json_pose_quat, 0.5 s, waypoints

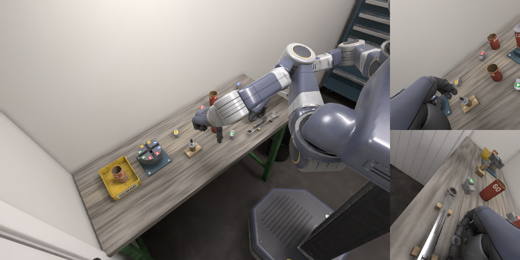R 426 -57 -4, 0 0 -100, 15 99 0, 4, tips 18 33 105, 18 62 106, 6 44 69, -10 40 61, -21 39 55. L 389 272 216, 0 0 -100, -100 9 0, 79, tips 14 1 124, 23 -94 126, 6 -94 126, -10 -40 66, -22 -39 59. Base. Camera 21 582 800, 54 -36 -76, -64 -76 -9
{"right": {"position": [0.426, -0.057, -0.004], "rotation": [0.001, -0.077, -0.997, -0.001], "gripper": 0.004, "thumb": [0.018, 0.033, 0.105], "index": [0.018, 0.062, 0.106], "middle": [0.006, 0.044, 0.069], "ring": [-0.010, 0.040, 0.061], "little": [-0.021, 0.039, 0.055]}, "left": {"position": [0.389, 0.272, 0.216], "rotation": [0.000, 0.675, -0.737, 0.001], "gripper": 0.079, "thumb": [0.014, 0.001, 0.124], "index": [0.023, -0.094, 0.126], "middle": [0.006, -0.094, 0.126], "ring": [-0.010, -0.040, 0.066], "little": [-0.022, -0.039, 0.059]}, "base": [0.000, 0.000, 0.000]}

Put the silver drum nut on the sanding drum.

{"right": {"position": [0.435, -0.054, 0.156], "rotation": [0.000, -0.073, -0.997, -0.001], "gripper": 0.000, "thumb": [0.019, 0.045, 0.100], "index": [0.020, 0.050, 0.101], "middle": [0.007, 0.045, 0.063], "ring": [-0.010, 0.042, 0.056], "little": [-0.021, 0.041, 0.051]}, "left": {"position": [0.389, 0.271, 0.216], "middle": [0.006, -0.094, 0.125], "little": [-0.021, -0.039, 0.059]}}
